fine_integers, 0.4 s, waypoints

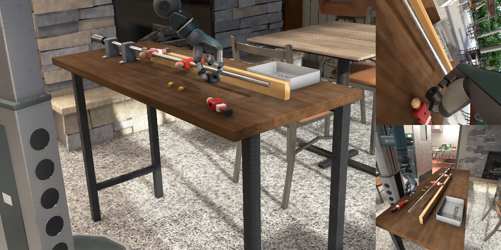R 299 -427 79, -28 -36 -89, 90 -41 -12, 15, tips 15 25 124, 15 66 125, 7 45 63. Base. Camera -785 -1286 442, 70 62 -34, 65 -76 -6
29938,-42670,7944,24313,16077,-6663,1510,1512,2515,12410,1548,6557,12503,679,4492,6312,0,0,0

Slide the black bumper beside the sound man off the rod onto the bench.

30901,-34886,5568,23908,15631,-5381,59,1629,4110,11999,1748,5126,12076,680,4498,6309,-11,0,-2
